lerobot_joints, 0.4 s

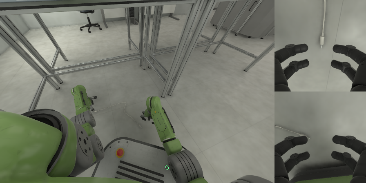R joints -30 -27 86 37 140 118 -91, 421 -2 137, 0 -1 -100, -14 -99 1, 46, tips 19 -31 131, 18 31 130, -18 31 130, -18 -31 130. L joints 46 10 52 25 33 -105 24, 425 555 80, 0 0 -100, -79 -61 0, 46, tips 18 31 131, 18 -31 131, -18 -31 131, -18 31 131. Torso joints 15. Base. Head 14 50. Camera 106 20 857, 62 16 -77, 25 -97 0
{"right_j1.pos": -30.1, "right_j2.pos": -27.4, "right_j3.pos": 86.0, "right_j4.pos": 37.2, "right_j5.pos": 140.0, "right_j6.pos": 117.8, "right_j7.pos": -91.4, "right_grip.pos": 37, "right_thumb_x.pos": 18.7, "right_thumb_y.pos": -31.1, "right_thumb_z.pos": 130.6, "right_index_x.pos": 18.4, "right_index_y.pos": 30.9, "right_index_z.pos": 130.5, "right_middle_x.pos": -18.4, "right_middle_y.pos": 30.8, "right_middle_z.pos": 130.4, "right_ring_x.pos": -18.4, "right_ring_y.pos": -30.7, "right_ring_z.pos": 130.4, "left_j1.pos": 46.1, "left_j2.pos": 9.7, "left_j3.pos": 51.6, "left_j4.pos": 25.3, "left_j5.pos": 33.0, "left_j6.pos": -104.6, "left_j7.pos": 24.1, "left_grip.pos": 36, "left_thumb_x.pos": 18.3, "left_thumb_y.pos": 31.0, "left_thumb_z.pos": 130.7, "left_index_x.pos": 18.4, "left_index_y.pos": -30.9, "left_index_z.pos": 130.7, "left_middle_x.pos": -18.4, "left_middle_y.pos": -31.0, "left_middle_z.pos": 130.8, "left_ring_x.pos": -18.4, "left_ring_y.pos": 31.0, "left_ring_z.pos": 130.9, "t1.pos": 14.7, "forward.pos": 0.0, "left.pos": 0.0, "turn_left.pos": 0.0, "pan.pos": 14.5, "tilt.pos": 50.2}

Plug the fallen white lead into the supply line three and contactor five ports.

{"right_j1.pos": -35.7, "right_j2.pos": -23.4, "right_j3.pos": 83.5, "right_j4.pos": 32.0, "right_j5.pos": 143.5, "right_j6.pos": 112.4, "right_j7.pos": -117.9, "right_grip.pos": 36, "right_thumb_x.pos": 18.7, "right_thumb_y.pos": -31.0, "right_thumb_z.pos": 130.7, "right_index_x.pos": 18.4, "right_index_y.pos": 31.0, "right_index_z.pos": 130.4, "right_middle_x.pos": -18.4, "right_middle_y.pos": 30.9, "right_middle_z.pos": 130.3, "right_ring_x.pos": -18.4, "right_ring_y.pos": -30.1, "right_ring_z.pos": 130.2, "left_j1.pos": 46.1, "left_j2.pos": 9.9, "left_j3.pos": 51.8, "left_j4.pos": 25.1, "left_j5.pos": 33.1, "left_j6.pos": -104.8, "left_j7.pos": 24.6, "left_grip.pos": 36, "left_thumb_x.pos": 18.3, "left_thumb_y.pos": 31.0, "left_thumb_z.pos": 130.7, "left_index_x.pos": 18.4, "left_index_y.pos": -31.1, "left_index_z.pos": 130.7, "left_middle_x.pos": -18.4, "left_middle_y.pos": -30.4, "left_middle_z.pos": 130.7, "left_ring_x.pos": -18.4, "left_ring_y.pos": 30.3, "left_ring_z.pos": 130.7, "t1.pos": 14.7, "forward.pos": 0.0, "left.pos": 0.0, "turn_left.pos": 0.0, "pan.pos": 14.5, "tilt.pos": 50.2}
